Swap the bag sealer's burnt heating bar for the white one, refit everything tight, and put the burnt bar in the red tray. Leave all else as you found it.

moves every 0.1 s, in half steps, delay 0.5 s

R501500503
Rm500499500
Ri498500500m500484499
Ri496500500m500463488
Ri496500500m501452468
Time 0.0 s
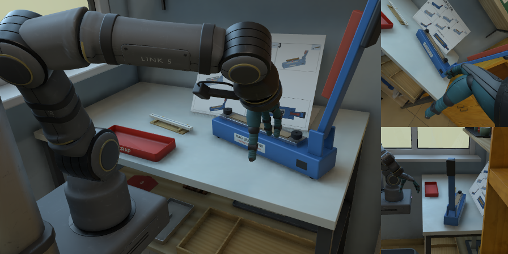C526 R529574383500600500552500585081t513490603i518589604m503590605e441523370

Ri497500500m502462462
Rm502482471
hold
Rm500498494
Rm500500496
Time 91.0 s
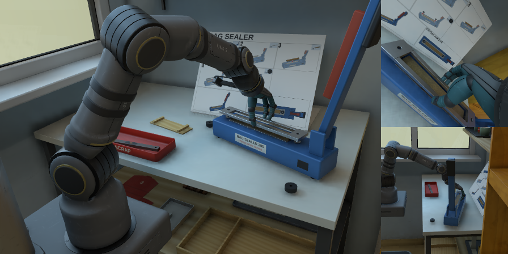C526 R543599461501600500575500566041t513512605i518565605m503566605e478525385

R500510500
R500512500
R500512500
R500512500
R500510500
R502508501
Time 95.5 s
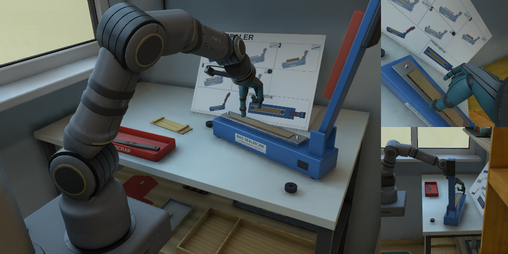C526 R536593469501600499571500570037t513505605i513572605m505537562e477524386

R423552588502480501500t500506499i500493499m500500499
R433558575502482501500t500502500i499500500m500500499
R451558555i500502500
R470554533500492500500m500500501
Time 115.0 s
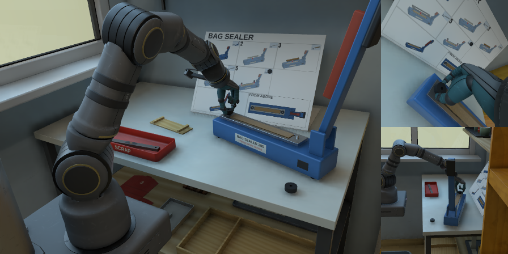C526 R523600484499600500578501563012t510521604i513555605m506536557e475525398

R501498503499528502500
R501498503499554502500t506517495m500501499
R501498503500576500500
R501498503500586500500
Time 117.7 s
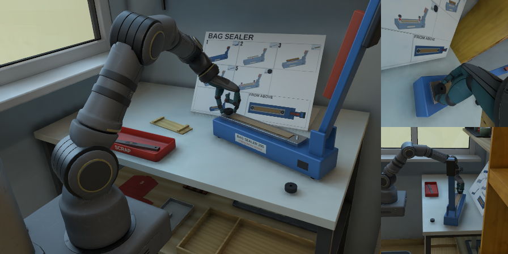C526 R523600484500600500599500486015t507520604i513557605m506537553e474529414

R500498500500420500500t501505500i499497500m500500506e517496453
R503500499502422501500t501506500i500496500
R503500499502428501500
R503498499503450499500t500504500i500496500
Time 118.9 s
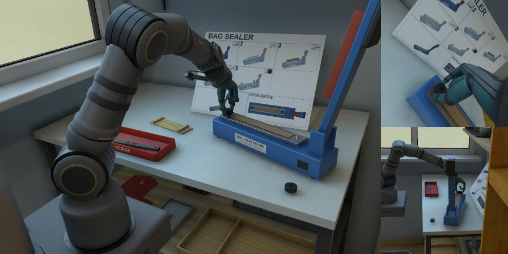C526 R523600484500600500562499578016t513518604i513556605m506537563e477525396

R503496499501598498500t503509499i501490498
R502498501499600497500t503511498i501489497m500500497
R500498500499590497500t505514497i501488496
R500500500499564497500t506516496i501487496m500500497
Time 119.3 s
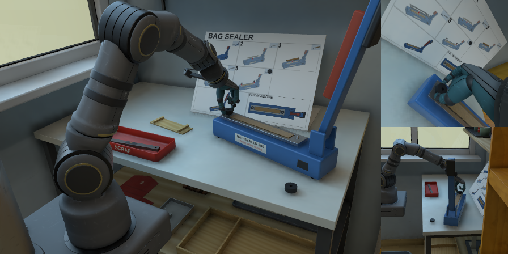C526 R522600485499600500581501559013t512521604i513556605m506537560e473524401

Rt508517495i501486495
Rt510517495m500500498
Rm500501498
Rt511517495
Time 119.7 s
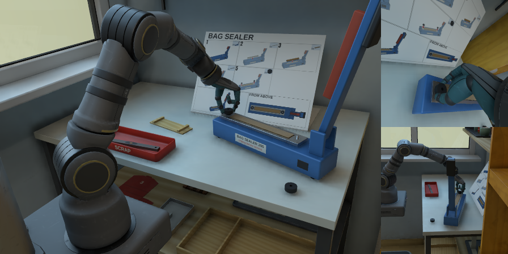C526 R523600484499600501599501510012t510521604i514554605m506537557e472527409

hold
Rt508511498i501491498
R500496500t501503500i500498500
Rt500499500i500501500m500499501
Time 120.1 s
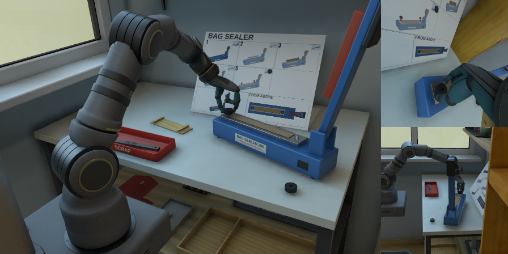C526 R523600485500600500599500484011t508522604i514554605m506537554e473530415

R500494500t500498500i500501500
R502488496t501501500i500499500
R502472490t501500500i500499500
R508462473499496502500t500496500i500503500
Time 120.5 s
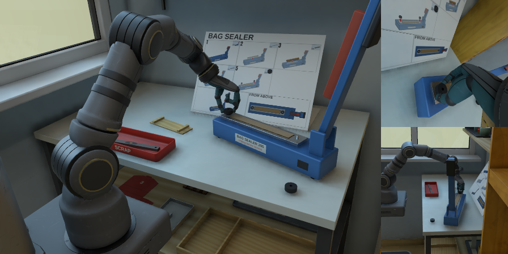C526 R523600485500600500599500483012t508522604i514555605m506538553e473530415

R517466438499490502500t502492500i499509499m500500504
R527482405500484500500t503493500i499509500m500500505
R535496378500478500500t504496500m500499506
R538506366500476500500m500500505
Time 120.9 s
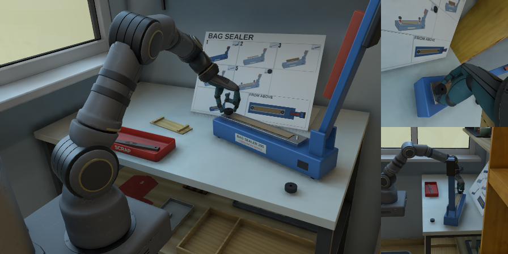C526 R523599485500600500599500483015t507520604i514557605m506537554e473530415

R539512360500474500500
R540514358500476500500
R542516359500476500500t501500501m499500501
R544518359500476500500
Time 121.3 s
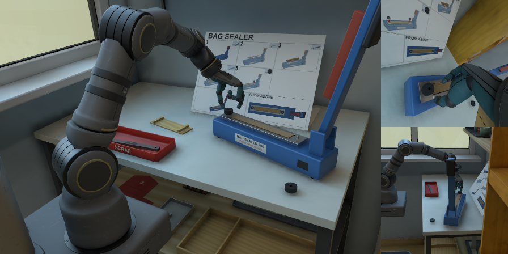C526 R526594475500600500599500488025t510513604i513564605m506537558e468523405

R547522361500474500500
R553526364498474499500
R557532368498474499500
R562536372498474499500
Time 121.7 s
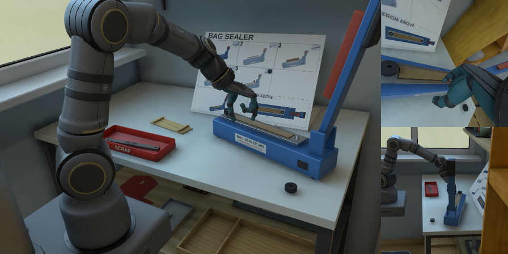C526 R531596456500600501600500501025t512513604i513565605m506537561e460519396

R560540380498476499500
R554540395499478497500
R540540421
R525536450499490497500
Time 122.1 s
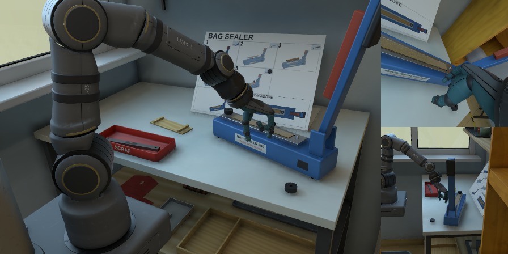C526 R538599434499600501599501515025t512513605i513565605m505537562e453517391

R513524475
hold
hold
hold
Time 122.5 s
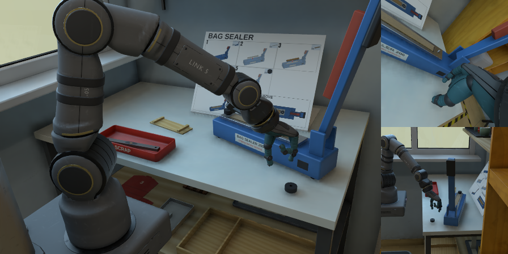C526 R548605415499600500596501528025t512513605i513565605m505537562e459518388

hold
hold
hold
hold
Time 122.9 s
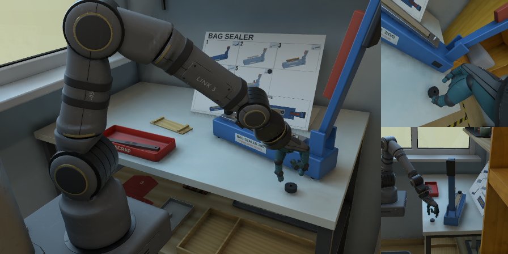C526 R551610409500600500595500532025t512513605i513565605m505537562e463519386

R501502503
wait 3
R501514498
R501530498
R501540498
R500540500t500504500i500497500
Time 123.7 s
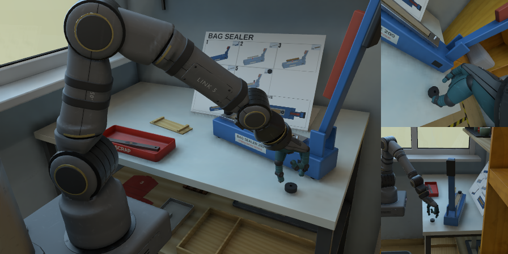C526 R551610409500600500595500532025t512513605i513565605m505537562e464519386

R500530500t500509500i500491500
Rt500504500i500495500
Rt500506499i500494499
R502504501i500497500
Rt500505500i500495500
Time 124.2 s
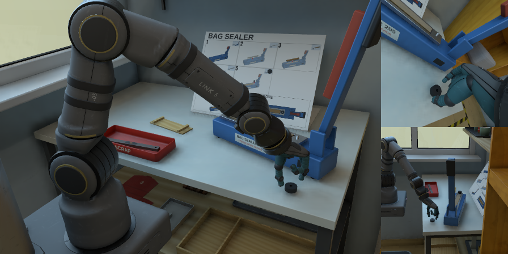C526 R551614409500600500595500532025t512513605i513565605m505537562e466520385

hold
Rt500501500i500498500
R500500500t501505498i501495498m500500499
Rt501510497i501491497m501500497
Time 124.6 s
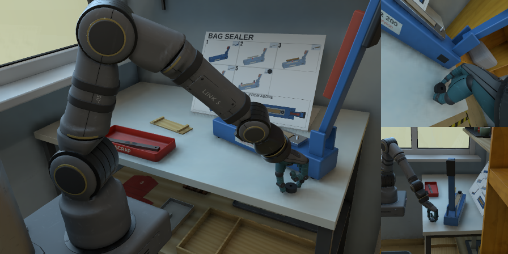C526 R551617408500600500595500532016t513519605i513559605m505537562e468520384

Ri501490497
R500496500t501511498m500500497
R500482500i501490498m500500497
R501464503500498500500
R500442515500490500500m500500497
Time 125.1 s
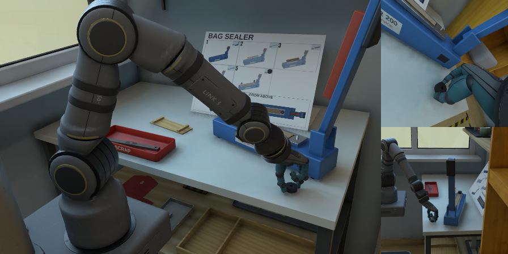C526 R551618408500600500595500532012t513522604i513557605m505537561e468521384

R499426532500480500500
R496424557499468502500
R498430578500460500500m500500498
R505438592500454500500e509502495
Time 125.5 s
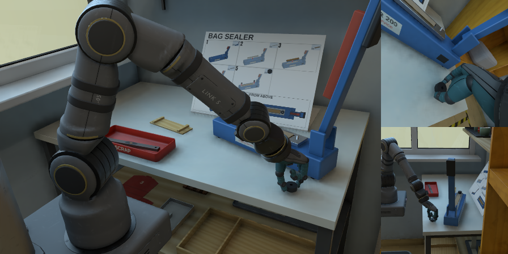C526 R551616408500600500595500532011t513523604i513557605m505537558e468520384

R518442596502452501500e530510492
R533444592502450501500t500510497m500501499
R549448586502450501500
R559462579500454500500
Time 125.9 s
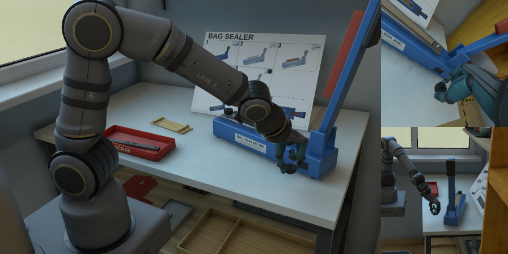C526 R550606414500600500591500542011t513523605i513556605m505537555e463519386

R560480566500460500500
R545504547500472500500
R526522525
R510522511
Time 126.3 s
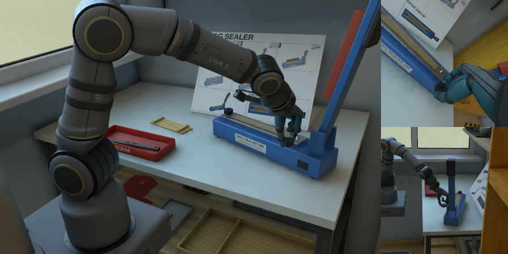C526 R553596428500600500576500564011t513523604i513556605m505537553e466520385

hold
hold
hold
hold
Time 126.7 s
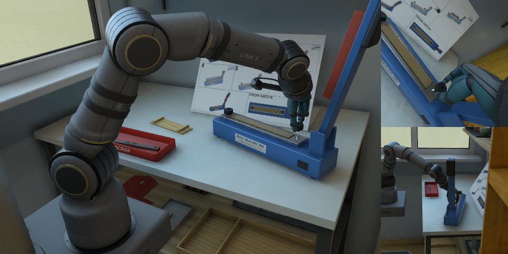C526 R562594438499600499562501579012t512523604i513557605m505538553e478525385

R500502500
R500504500
R498508499
R498510499
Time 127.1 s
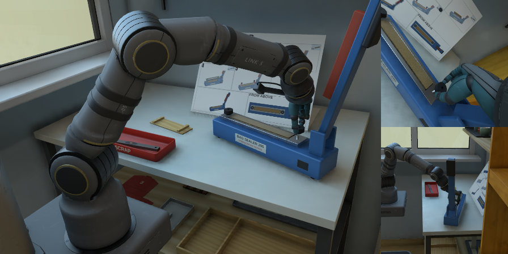C526 R562596439500600500560500580012t512523604i513557605m505538553e481527385

R499510502
R499510502
R499510502
R500512500
R500512500
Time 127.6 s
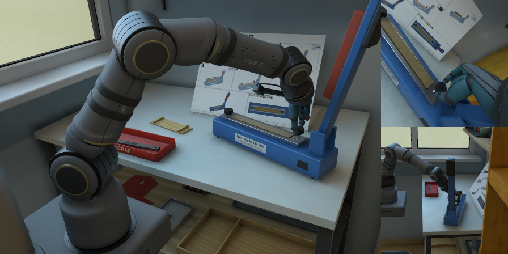C526 R562597439500600500560500580012t512523604i513557605m505538553e481527384

hold
hold
R502504501
R502500501
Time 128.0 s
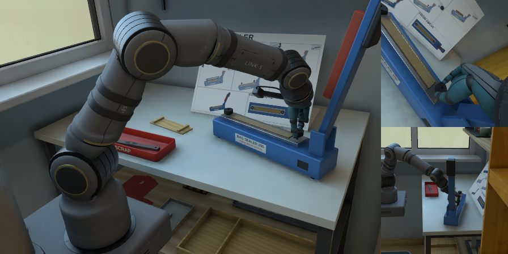C526 R562598439500600500560500580012t512523604i513556605m505538553e481527384

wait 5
R501502503500516500500
R501504503500532500500
R501504503500546500500
R501502503501548498500t501508498i501493498
R502502501501538498500t501503500i500498500
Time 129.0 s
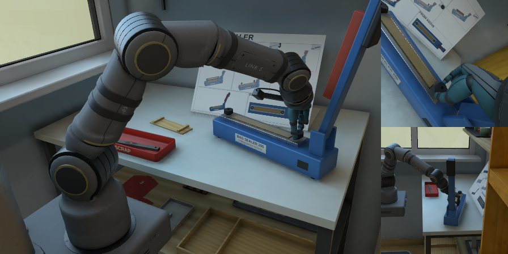C526 R562599439500600500560500580012t512522604i513556605m505538553e482528384

Rt501500500i500501500
R502504501t501499500i500502500
R503506499t501499500i500502500
Rt501498500i500503500
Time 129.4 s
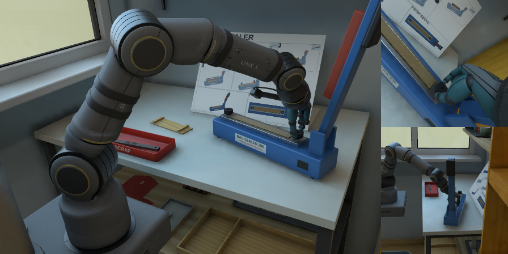C526 R562599439500600500570500571012t512522604i513555605m505538553e480526387

Rt501495500i500506500m500500501
Rt501492500i500508500m500499505
Rt501494500i500506500m500499506
Rt500497500m500499506
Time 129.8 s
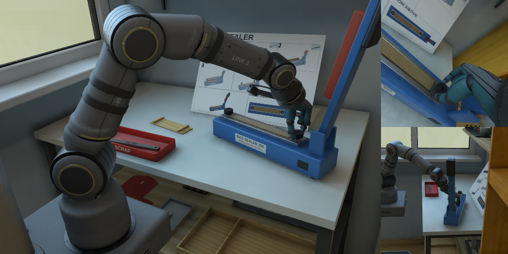C526 R562600439500600500581499559015t511520604i513557605m505538553e477525390

Rm500500505
hold
hold
R490498493m500500501
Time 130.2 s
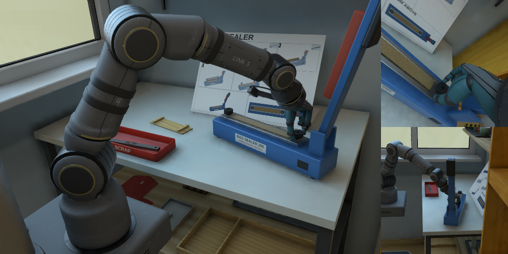C526 R562600439500600500581499559021t512516604i513562605m505537554e477525390

R483496484499502502500
R485496469
R492496459
R487500457
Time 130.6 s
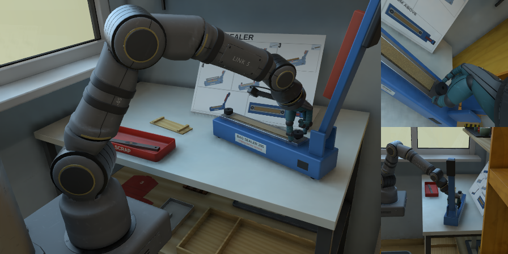C526 R562600439500600500581499559026t513513604i513565605m505536561e477525390

R473500462i500496500
R458500481i500494500
R450500504
R456500530i501493500
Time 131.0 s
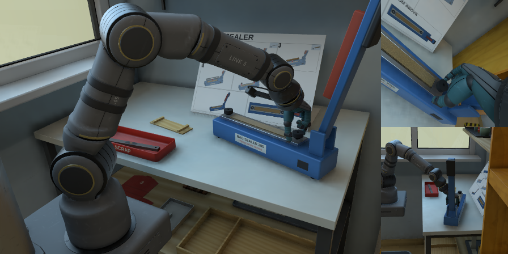C526 R561600437500600500581500558026t513513604i513567605m505536562e475524389

R468502551i502494500
R499504556i502499500
R526504545i501502500
R544502520i500504500
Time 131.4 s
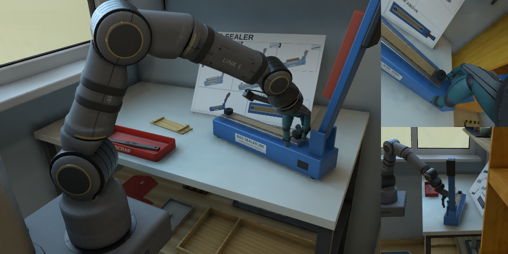C526 R558600431500600500582500558028t513513604i512570605m505536562e471522387

R548500491i500505500
R541500468i499506500
R528500451i498506500
R504502447i498501500
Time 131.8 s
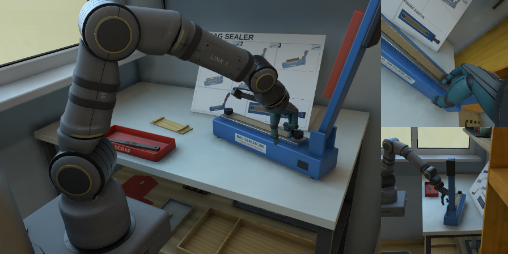C526 R552600436500600500582500558023t513513604i513561605m505536562e468520389

R478502457i498496500
R459500479i499494500
R451500502i499493500
R456500529i501492500
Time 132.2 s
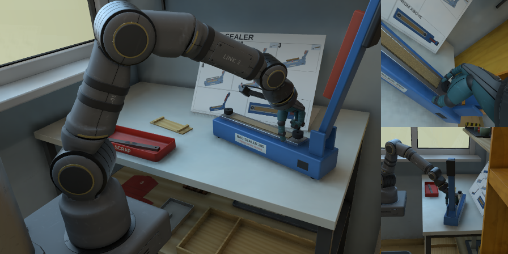C526 R558600438499600500581500559026t513513604i515567605m505536562e474523389

R468502551i502492500
R495504559
R524504548i501502501
R541504521i501504501
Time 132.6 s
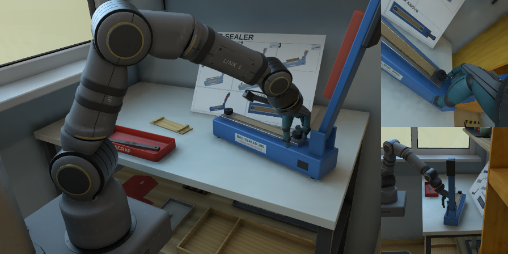C526 R558600431500600500582500558029t512513604i511572605m505536562e471522387

R549502494i500506501
R541500468i500507501
R528502451i498508500
R505502445i498502500
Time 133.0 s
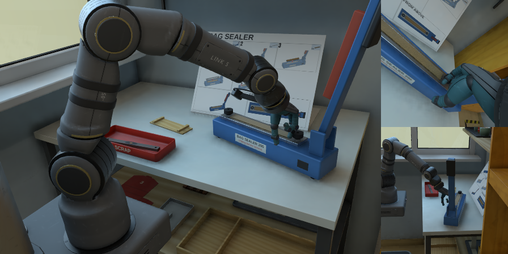C526 R552600436500600500582500558023t512513604i512559605m505536562e468521389

R478502455
R459500479i499494500
R452500505i500494499
R456500530i501492499
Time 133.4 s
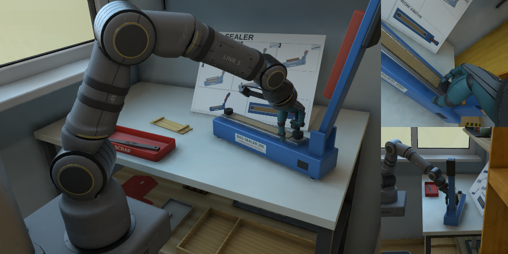C526 R558600438500600500581500559025t512513604i515566606m505536562e474523389

R468500551i502492500
R495502559
R524504548i501503501
R543504522i501505500
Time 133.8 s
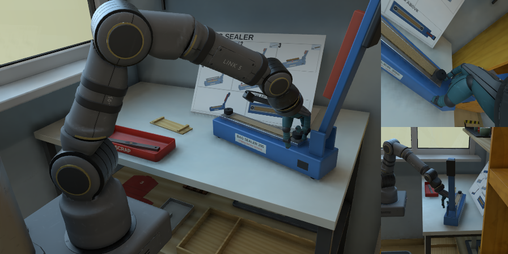C526 R558600431500600500582500558029t512513604i512572606m505536562e471522387

R550502496i500507500
R547498493i499508500
R544496496i498508501
R530496501
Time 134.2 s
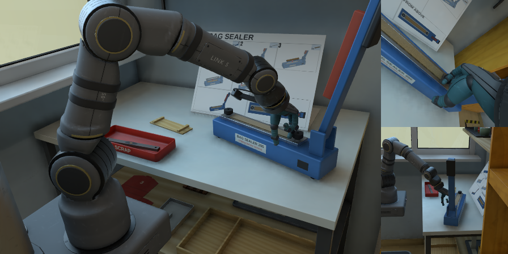C526 R552600436500600500582500558023t512513604i512560605m505536562e468521389

Ri499500500
Ri500498500
hold
Ri500498500
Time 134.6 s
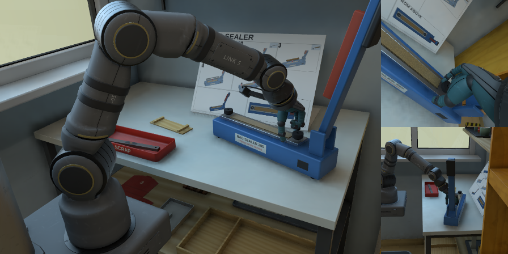C526 R558600439500600500581500558025t512513604i515565605m505536562e474523390

hold
hold
R492502494
R486504487
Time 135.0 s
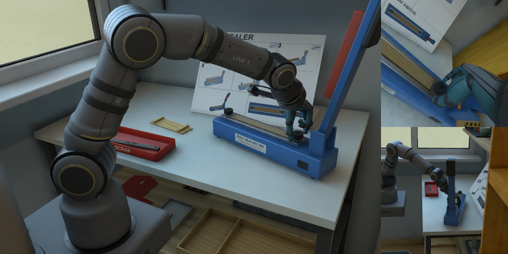C526 R562600439500600500581500558026t512513604i513567605m505536562e477525390

R488504477
R495502467
R490502463
R482500461
R468498473500498500500
R464500484i501496500
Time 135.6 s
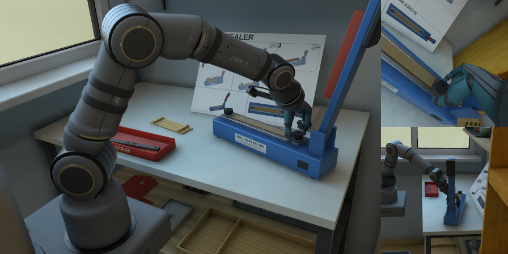C526 R561600437500600500581500558026t512513604i512566605m505536562e475524389

R481500485i501494500
R505500485i502494500
R542500508i502495500
R565500536i501498500e560530507
